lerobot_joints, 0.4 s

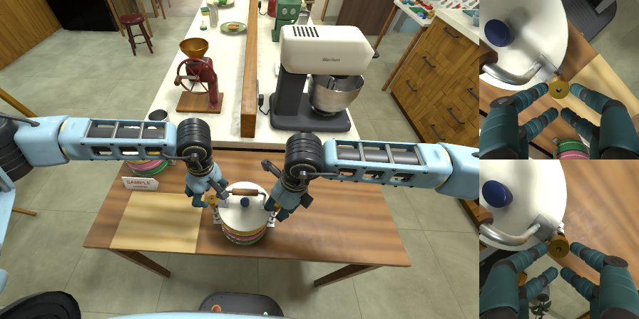R joints 79 40 -97 121 -104 83 -52, 364 -97 167, 0 -1 -100, 70 -71 0, 27, tips 19 -21 130, 19 22 131, -19 9 127, -19 -9 128. L joints 85 41 -101 117 -100 79 -148, 390 110 168, 0 0 -100, -70 71 0, 27, tips 18 21 131, 19 -22 131, -19 -9 127, -19 10 127. Torso joints 811. Base. Head 4 53. Camera 128 5 683, 60 4 -80, 6 -100 0
{"right_j1.pos": 79.3, "right_j2.pos": 39.9, "right_j3.pos": -96.6, "right_j4.pos": 120.7, "right_j5.pos": -104.0, "right_j6.pos": 83.1, "right_j7.pos": -52.4, "right_grip.pos": 24, "right_thumb_x.pos": 18.6, "right_thumb_y.pos": -21.1, "right_thumb_z.pos": 130.5, "right_index_x.pos": 18.6, "right_index_y.pos": 21.9, "right_index_z.pos": 131.1, "right_middle_x.pos": -18.6, "right_middle_y.pos": 9.0, "right_middle_z.pos": 127.2, "right_ring_x.pos": -18.6, "right_ring_y.pos": -9.3, "right_ring_z.pos": 127.6, "left_j1.pos": 84.7, "left_j2.pos": 40.7, "left_j3.pos": -101.1, "left_j4.pos": 116.6, "left_j5.pos": -100.2, "left_j6.pos": 78.9, "left_j7.pos": -148.1, "left_grip.pos": 24, "left_thumb_x.pos": 18.3, "left_thumb_y.pos": 21.4, "left_thumb_z.pos": 130.6, "left_index_x.pos": 18.6, "left_index_y.pos": -21.8, "left_index_z.pos": 130.9, "left_middle_x.pos": -18.6, "left_middle_y.pos": -8.6, "left_middle_z.pos": 127.2, "left_ring_x.pos": -18.6, "left_ring_y.pos": 9.7, "left_ring_z.pos": 127.4, "t1.pos": 810.7, "forward.pos": 0.0, "left.pos": 0.0, "turn_left.pos": 0.0, "pan.pos": 3.7, "tilt.pos": 52.7}

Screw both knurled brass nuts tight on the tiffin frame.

{"right_j1.pos": 83.5, "right_j2.pos": 39.6, "right_j3.pos": -100.3, "right_j4.pos": 117.3, "right_j5.pos": -101.1, "right_j6.pos": 79.7, "right_j7.pos": -114.0, "right_grip.pos": 26, "right_thumb_x.pos": 18.6, "right_thumb_y.pos": -21.5, "right_thumb_z.pos": 130.6, "right_index_x.pos": 18.6, "right_index_y.pos": 22.7, "right_index_z.pos": 131.1, "right_middle_x.pos": -18.6, "right_middle_y.pos": 21.0, "right_middle_z.pos": 130.6, "right_ring_x.pos": -18.6, "right_ring_y.pos": -21.2, "right_ring_z.pos": 130.9, "left_j1.pos": 81.5, "left_j2.pos": 43.4, "left_j3.pos": -98.7, "left_j4.pos": 121.2, "left_j5.pos": -103.3, "left_j6.pos": 80.9, "left_j7.pos": -87.6, "left_grip.pos": 27, "left_thumb_x.pos": 18.3, "left_thumb_y.pos": 22.2, "left_thumb_z.pos": 130.6, "left_index_x.pos": 18.6, "left_index_y.pos": -23.4, "left_index_z.pos": 130.9, "left_middle_x.pos": -18.6, "left_middle_y.pos": -21.7, "left_middle_z.pos": 130.6, "left_ring_x.pos": -18.6, "left_ring_y.pos": 21.4, "left_ring_z.pos": 130.6, "t1.pos": 811.2, "forward.pos": 0.0, "left.pos": 0.0, "turn_left.pos": 0.0, "pan.pos": 3.6, "tilt.pos": 52.6}
